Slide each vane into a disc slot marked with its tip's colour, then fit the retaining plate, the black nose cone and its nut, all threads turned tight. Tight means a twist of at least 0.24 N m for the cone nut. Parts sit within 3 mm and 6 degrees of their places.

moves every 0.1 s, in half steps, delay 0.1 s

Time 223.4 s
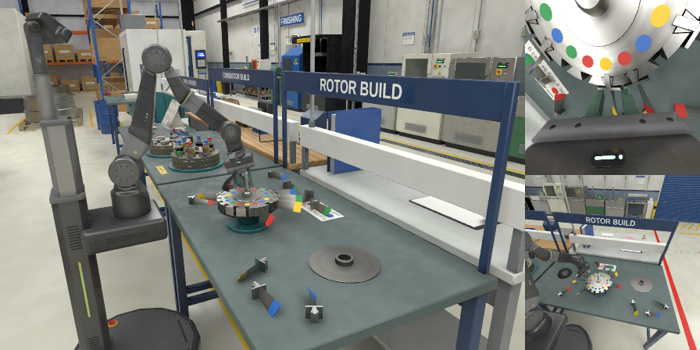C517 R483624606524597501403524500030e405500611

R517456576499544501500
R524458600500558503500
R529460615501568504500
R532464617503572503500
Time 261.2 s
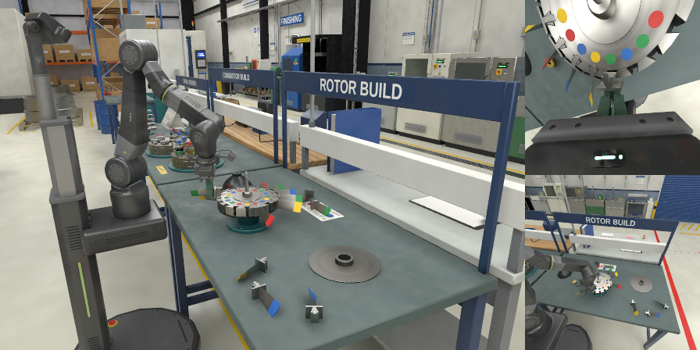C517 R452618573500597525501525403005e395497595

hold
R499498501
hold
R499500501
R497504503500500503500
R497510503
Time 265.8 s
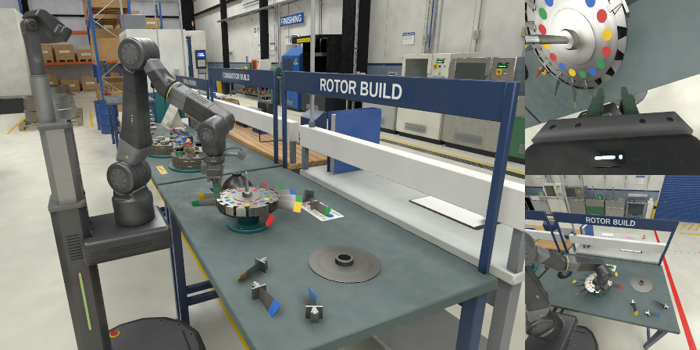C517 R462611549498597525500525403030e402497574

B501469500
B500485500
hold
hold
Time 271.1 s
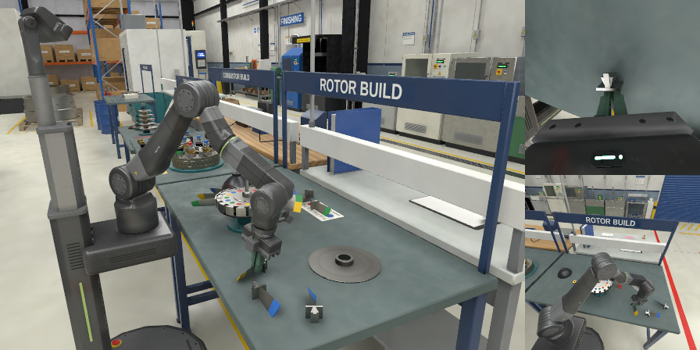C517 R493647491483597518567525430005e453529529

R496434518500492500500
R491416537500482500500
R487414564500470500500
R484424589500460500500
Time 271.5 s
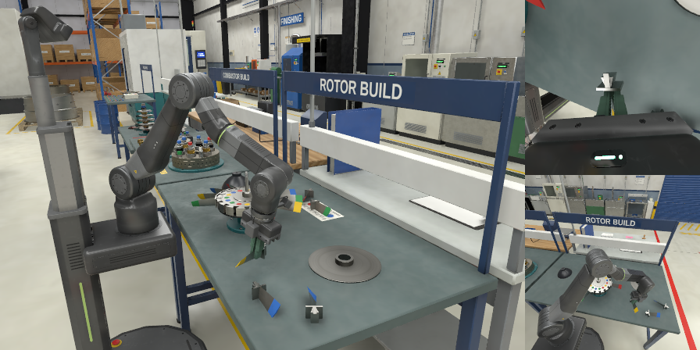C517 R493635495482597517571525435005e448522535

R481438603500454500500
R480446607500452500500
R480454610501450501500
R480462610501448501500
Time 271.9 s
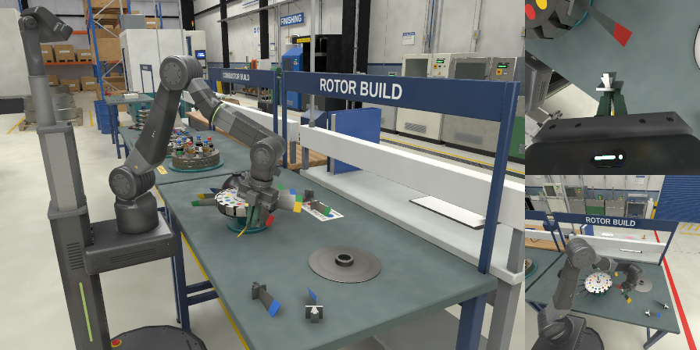C517 R489621516478597510589524461005e438510551

R483472599500454500500
R484480583500462500500
R487496558500472500500
R493510535501484501500
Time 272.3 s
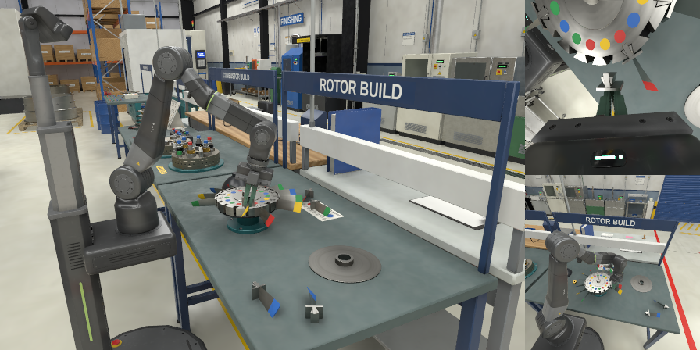C517 R486615537475597501597525493005e430504563

R496516516501492501500
R497516506
R499510501
hold
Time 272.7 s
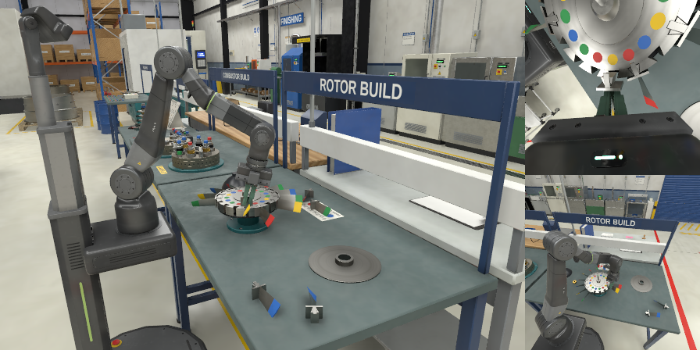C517 R485618542475597500597525502005e431504566

hold
hold
R497502500501502499500
R497508500
R497514500
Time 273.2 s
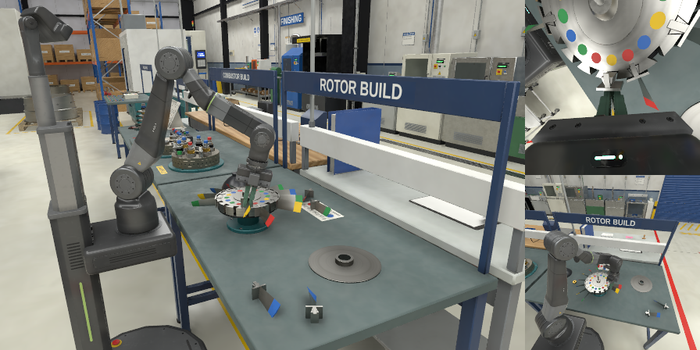C517 R485619542475597500597525501005e431504565

R497518500
R499524501
R499528501
R499526501
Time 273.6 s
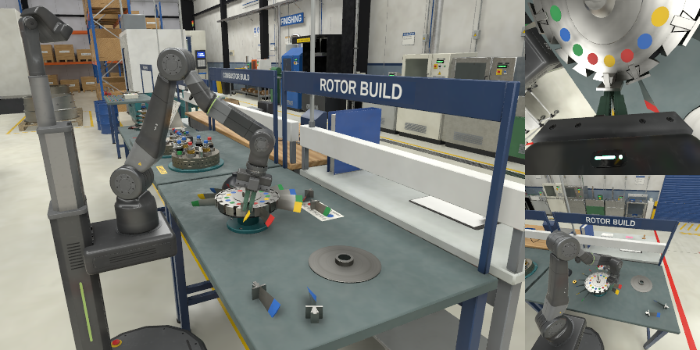C517 R485623542475597501597525501005e434506565

R497520500
R497512500
hold
hold
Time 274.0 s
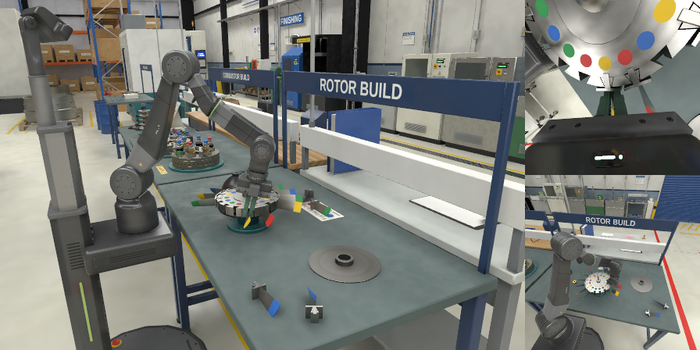C517 R485627542475597501597525501005e437507565

R497502500499500499525
hold
hold
hold
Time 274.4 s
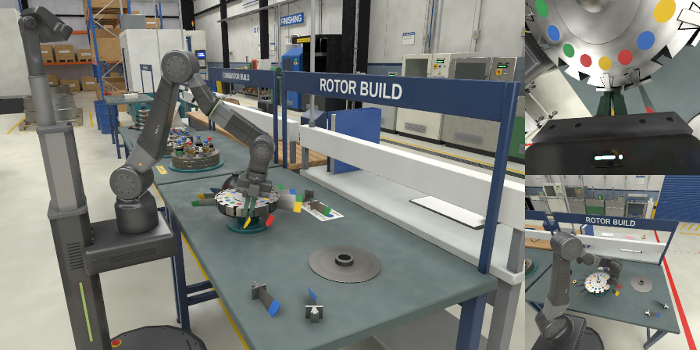C517 R485627542476597501597524501014e436507565

R499498501
hold
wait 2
R503480500
R508462497500496500500
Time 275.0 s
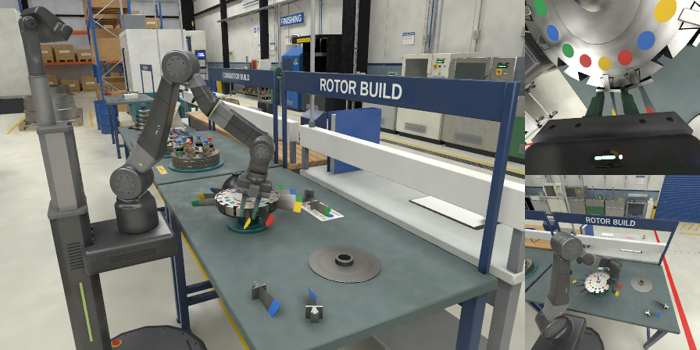C517 R485628542476597500597524501030e437507565

R513454482500484500500
R518456462500466500500
R526456435500444500500
R531456412500424500500
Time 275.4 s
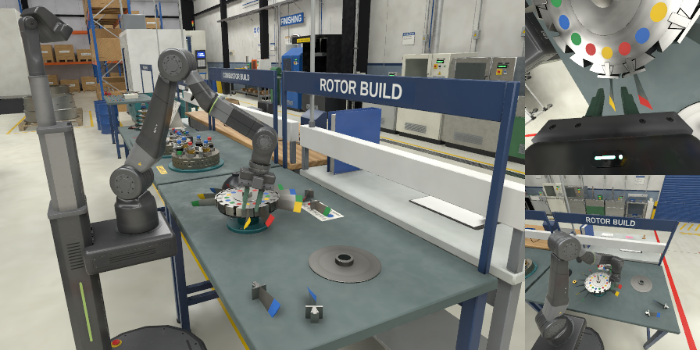C517 R489619537476597497596524513030e434506564

R536460397499410501500
R538462388499402501500
R540464387500400500500
R540464387499398499500
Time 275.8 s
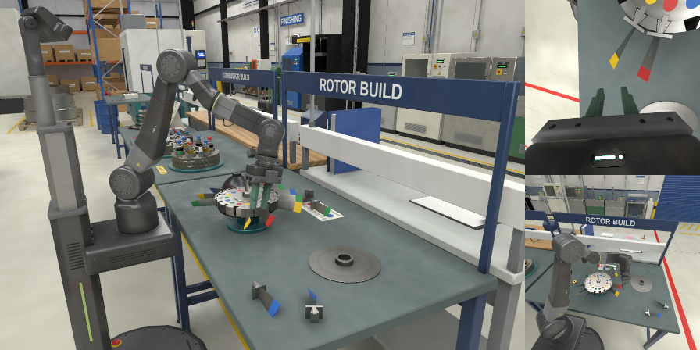C517 R496610516482597484569524568030e435507559

R541466388499398499500
R543468390499398499500
R543472390499400499500
R543478393499400499500
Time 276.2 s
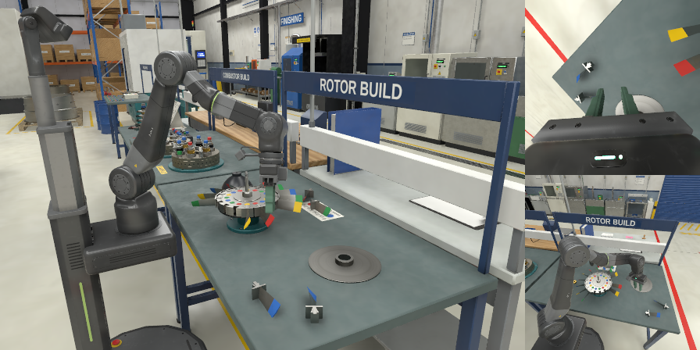C517 R505603492498597476504524597030e435508550

R541488394499398499500
R541500394499398499500
R541516397499400499500
R543536401499402499500
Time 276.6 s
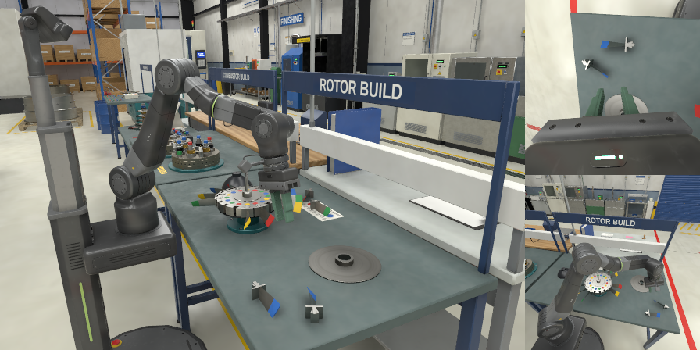C517 R514601468515597482437524574030e439515537

R538566414499412499500
R531590429499428499500
R524602453499452499500
R516602473500472500500
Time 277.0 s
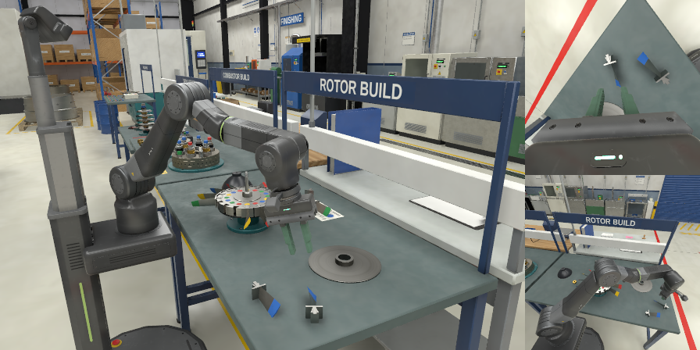C517 R523614449524597495405524521030e449532519

R510582490500486500500
R503560497499494499500
R500536500
R499522501
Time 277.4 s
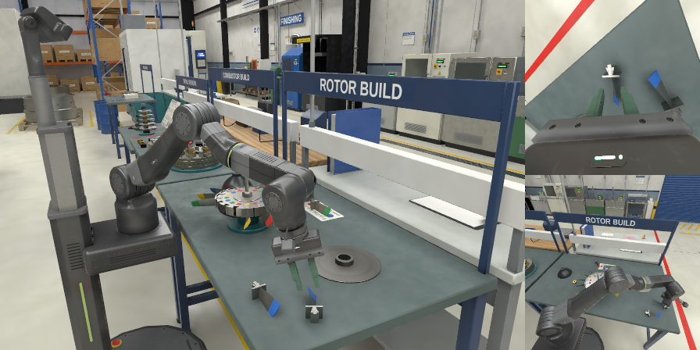C517 R525633445524597498403524508030e455543513

R499510501
hold
hold
hold
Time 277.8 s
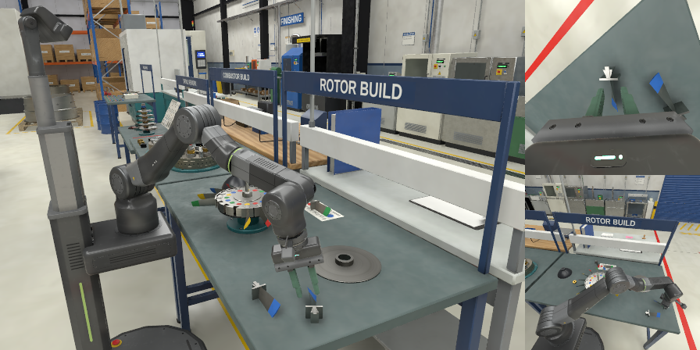C517 R525636445525597498403525508030e455544512

R503510500
R506524500
R508540500
R511544500
R510538501
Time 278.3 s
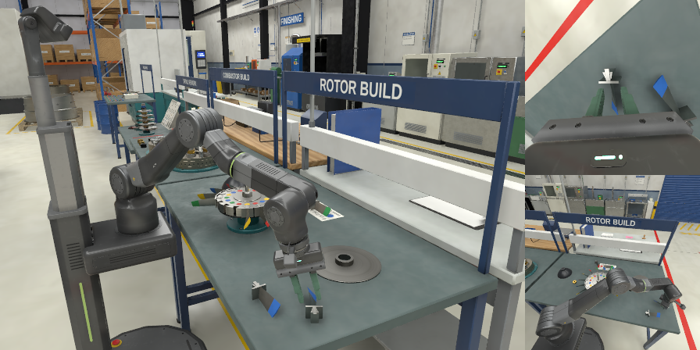C517 R527641444525597498403525508030e457548511

R506526500
R501510501
R499502501
hold
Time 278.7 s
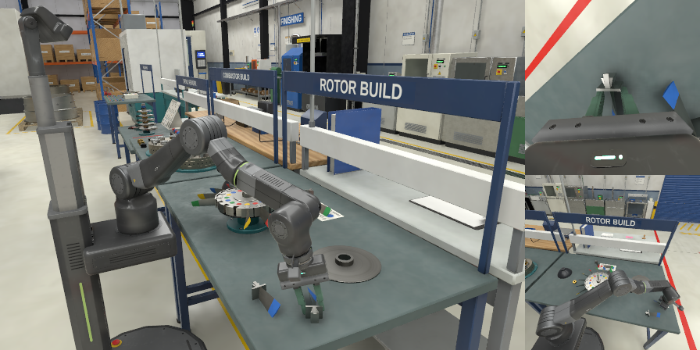C517 R529647444525597498403525508030e459552510

R497498503500500500470
hold
R499498501
hold
hold
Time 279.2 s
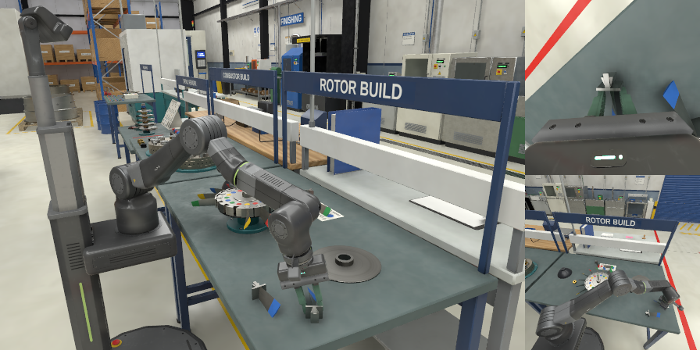C517 R529647444525597498403525508015e459552510

hold
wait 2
R497480503
R496462507500502500500
R494448525500516500500
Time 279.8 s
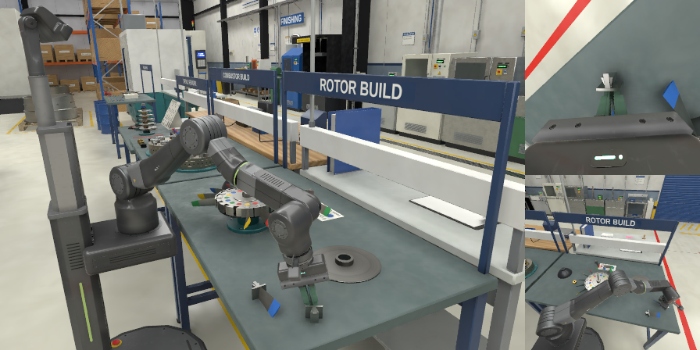C517 R529646444525597498403525508005e459551511

R490446549500532500500
R484444578500546500500
R479444598500560500500
R477448610500568500500
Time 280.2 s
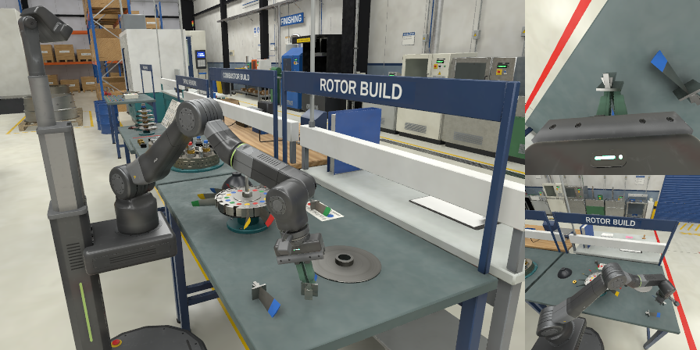C517 R527635454524597493407525529005e455538520

R476452614500570500500
R476456614500570500500
R474456616500572500500
R473458617501572501500
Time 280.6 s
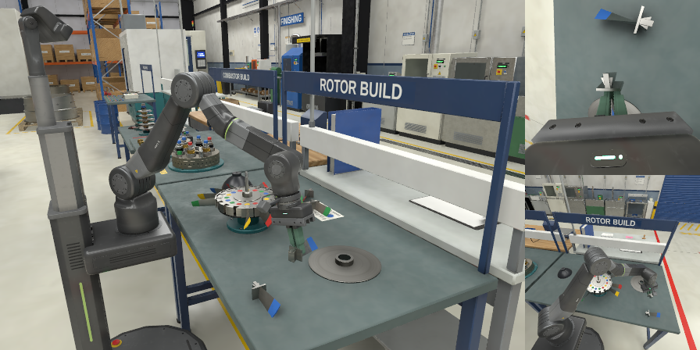C517 R522625478517597482433525570005e449521538

R473460617501572501500
R473462617500574500500
R473466620500574500500
R470470623501574499500
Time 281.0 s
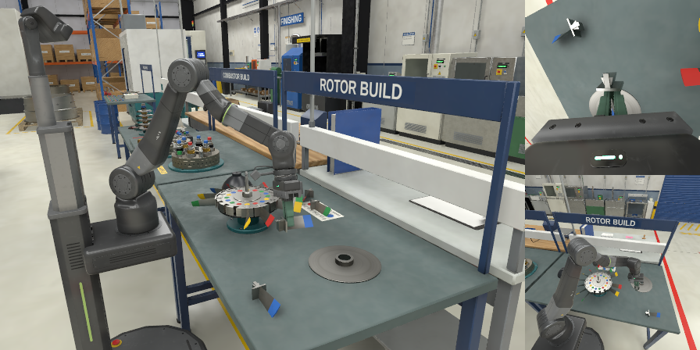C517 R517617504505597475479525594005e444513554

R471474624503576500500
R473480626503576500500
R474492624501574501500
R476502609500566500500
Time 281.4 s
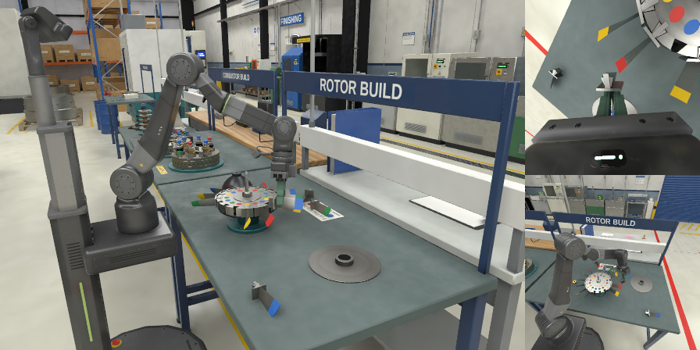C517 R512612530492597476532525592005e440509566

R480510590501554499500
R486518562503536500500
R491526537503522500500
R496526516
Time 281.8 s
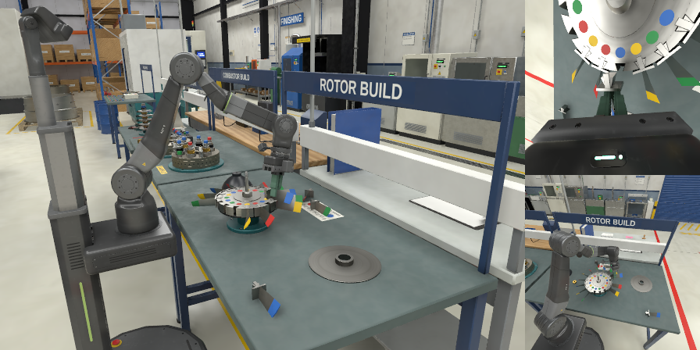C517 R508614550484597481564525572005e440509573

R497518506
R497508500
hold
hold
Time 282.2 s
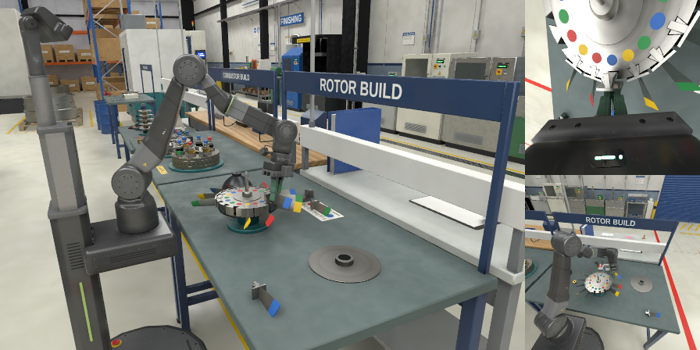C517 R508618552483597482567525570005e442510574

hold
R499504501500502500500
R499510501
R499514501
R497516500
